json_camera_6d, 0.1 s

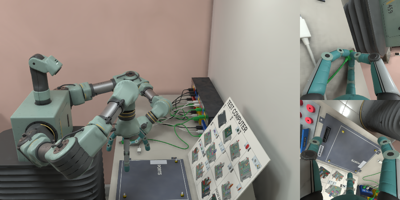R -79 193 1138, 0 91 41, -2 -41 91, 142, tips 0 -82 147, 71 41 147, -71 41 147. L -117 192 1509, -75 66 -2, -55 -65 -52, 6, tips 0 8 142, 12 -3 143, -12 -2 143. Base. Camera 805, 0 -91 -41
{"right": {"position": [-0.079, 0.193, 1.138], "rotation": [-1.000, 0.011, -0.022, -0.025, -0.410, 0.912], "gripper": 0.142, "thumb": [0.000, -0.082, 0.147], "index": [0.071, 0.041, 0.147], "middle": [-0.071, 0.041, 0.147]}, "left": {"position": [-0.117, 0.192, 1.509], "rotation": [0.357, 0.381, -0.853, -0.553, -0.649, -0.522], "gripper": 0.006, "thumb": [0.000, 0.008, 0.142], "index": [0.012, -0.003, 0.143], "middle": [-0.012, -0.002, 0.143]}, "base": [0.000, 0.000, 0.000]}

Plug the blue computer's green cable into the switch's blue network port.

{"right": {"position": [-0.079, 0.193, 1.138], "rotation": [-1.000, 0.011, -0.022, -0.025, -0.409, 0.912], "gripper": 0.142, "thumb": [0.000, -0.082, 0.147], "index": [0.071, 0.041, 0.147], "middle": [-0.071, 0.041, 0.147]}, "left": {"position": [-0.117, 0.185, 1.505], "rotation": [0.357, 0.381, -0.853, -0.553, -0.649, -0.522], "gripper": 0.004, "thumb": [0.000, -0.002, 0.135], "index": [-0.012, 0.006, 0.127], "middle": [0.011, 0.006, 0.128]}, "base": [0.000, 0.000, 0.000]}
